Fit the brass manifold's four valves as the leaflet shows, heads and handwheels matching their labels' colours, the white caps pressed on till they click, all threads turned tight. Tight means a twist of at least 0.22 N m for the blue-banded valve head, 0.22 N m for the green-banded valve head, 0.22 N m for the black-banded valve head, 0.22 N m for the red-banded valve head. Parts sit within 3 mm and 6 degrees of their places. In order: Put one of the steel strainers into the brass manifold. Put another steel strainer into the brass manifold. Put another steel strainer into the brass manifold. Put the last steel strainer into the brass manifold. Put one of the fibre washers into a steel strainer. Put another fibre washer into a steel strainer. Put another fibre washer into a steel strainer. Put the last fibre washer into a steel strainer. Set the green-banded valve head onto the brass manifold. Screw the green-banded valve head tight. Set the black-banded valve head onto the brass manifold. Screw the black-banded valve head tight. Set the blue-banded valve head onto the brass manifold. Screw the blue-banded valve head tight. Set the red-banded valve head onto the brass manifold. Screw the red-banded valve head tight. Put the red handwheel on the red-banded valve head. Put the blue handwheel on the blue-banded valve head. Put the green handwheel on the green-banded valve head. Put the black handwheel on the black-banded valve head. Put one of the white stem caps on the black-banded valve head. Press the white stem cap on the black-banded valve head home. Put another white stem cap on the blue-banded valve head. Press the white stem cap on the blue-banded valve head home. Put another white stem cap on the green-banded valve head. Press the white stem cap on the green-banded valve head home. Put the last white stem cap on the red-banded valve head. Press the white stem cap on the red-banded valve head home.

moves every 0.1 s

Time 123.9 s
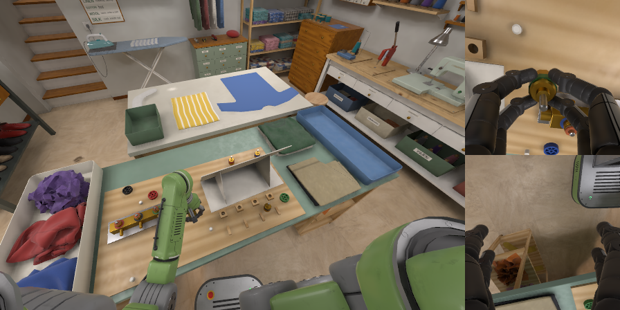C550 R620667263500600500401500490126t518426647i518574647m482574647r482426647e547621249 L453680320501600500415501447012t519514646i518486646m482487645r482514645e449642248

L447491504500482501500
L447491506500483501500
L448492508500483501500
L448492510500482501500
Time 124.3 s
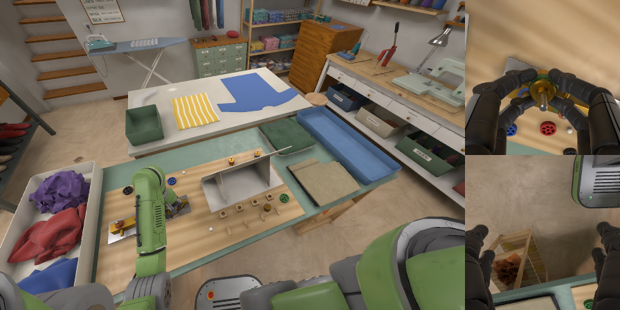C550 R620668263500600500401500490126t518426647i518574647m482574647r482426647e547621249 L430677323501600500432501427012t519514646i518486646m482487645r482514645e446640251

L449493513500482501500
L450495515500482501500
L453498515500484501500
L464502513500489501500
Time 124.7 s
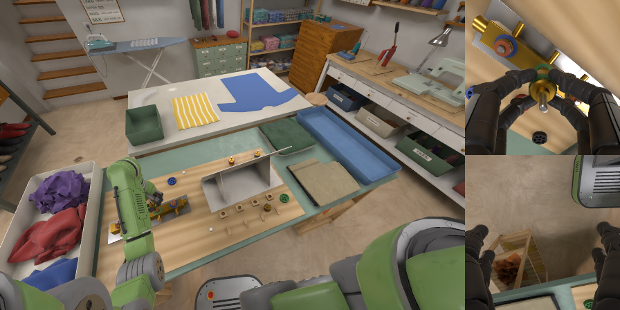C550 R620668263500600500401500490126t518426647i518574647m482574647r482426647e547621248 L410676330501600500451500413012t519514646i518486646m482487645r482514645e439638262

L477506509
L489504504501498501500
Le500490499
L500499499
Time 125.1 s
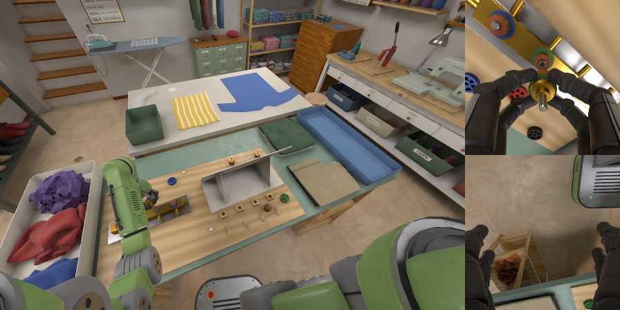C550 R620667263500600500401500490126t518426647i518574647m482574647r482426647e547621248 L406678332500600500454500411012t519514646i518486646m482487645r482514645e436638265

Le501489499
L500499500
hold
L501499499
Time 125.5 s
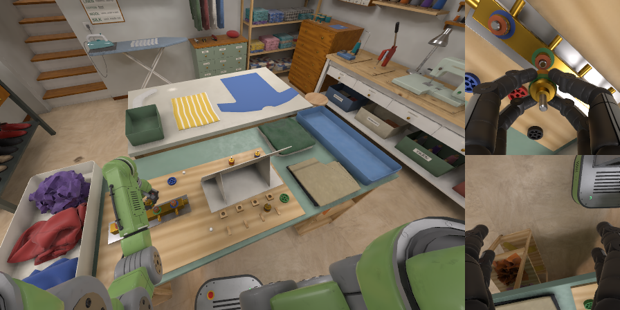C550 R620668263500600500401500490126t518426647i518574647m482574647r482426647e547621248 L406678332500600500454500411012t519514646i518486646m482487645r482514645e436638265

L507501495
L512503492
L511506493
L507509496i501514494m501510496r501489496
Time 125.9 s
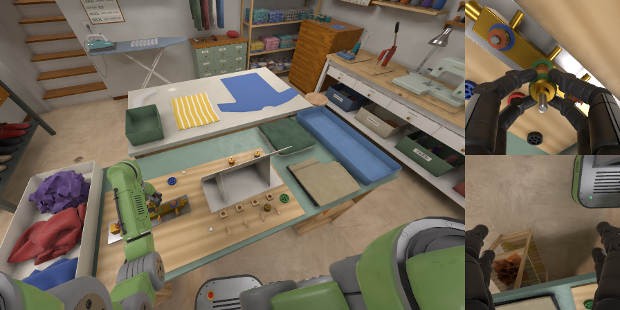C550 R620668263500600500401500490126t518426647i518574647m482574647r482426647e547621249 L410680330500600500454500411012t519514646i518486646m482487645r482514645e438640262

L503510498
L500509500
L500509500
L500509499
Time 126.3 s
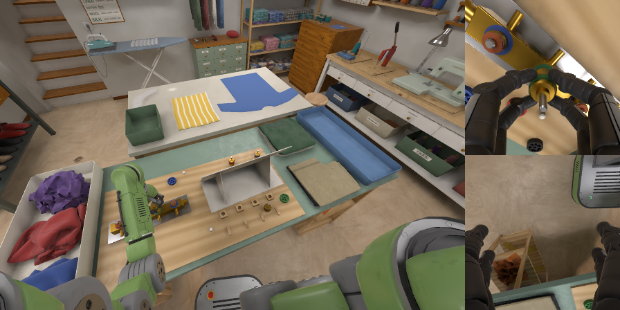C550 R620668263500600500401500490126t518426647i518574647m482574647r482426647e547621248 L410684330500600500454500411011t519514646i518486645m482487645r482514646e439641261

hold
L500504497
hold
hold
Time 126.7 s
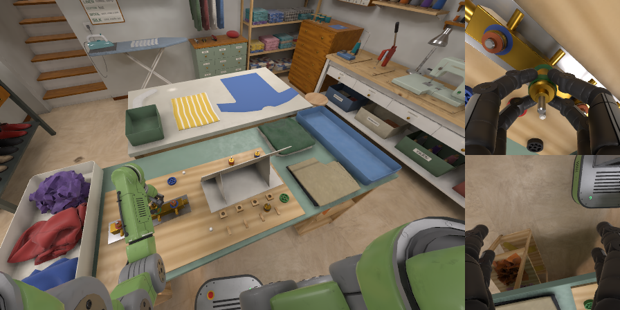C550 R620668263500600500401500490126t518426647i518574647m482574647r482426647e546621249 L410684330500600501454501411011t519513646i518486645m482487645r482514645e438642261

L500499498i501513495m501510497r501490497
L500494498
L500490498t499492496i501513495m501511496r501490496
L500489499t499491496i501513495m501510496r501488496
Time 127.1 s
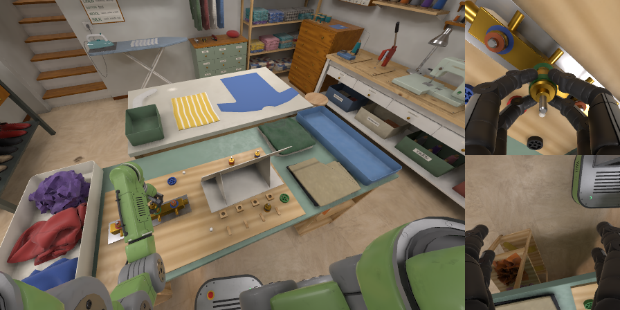C550 R620667263500600500401500490126t518426647i518574647m482574647r482426647e547621248 L410682330500600500454500411011t519514646i518487645m482487646r482514646e439641261

L500493499
L501497499
Li501513495m501510496r501489496
hold
hold
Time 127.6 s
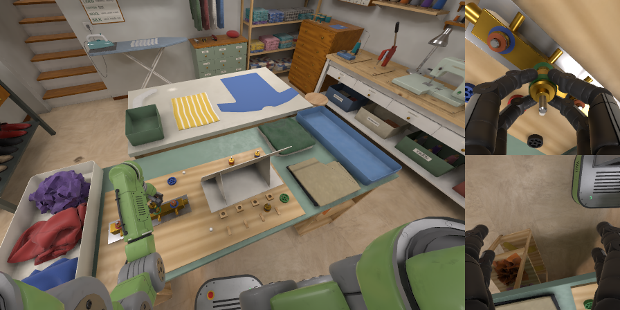C550 R620668263500600500401500490126t518426647i518574647m482574647r482426647e547621248 L410681330500600500454500411011t519513646i518486645m482487646r482514646e439641262

L499503499
L499508498
L500510498
L500509499500500500500
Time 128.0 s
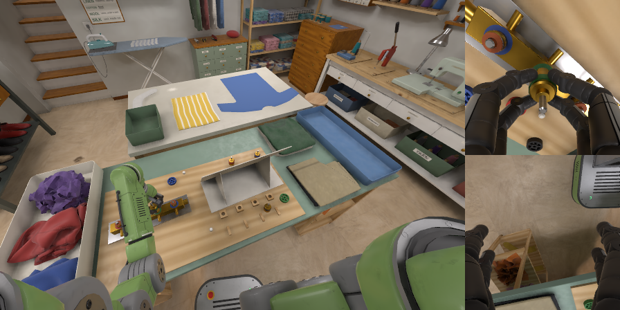C550 R620668263500600500401500490126t518426647i518574647m482574647r482426647e547621248 L410684330500600500454500411011t519513646i518486645m482487646r482514646e439641261

L500506499
L500501499
hold
hold
hold
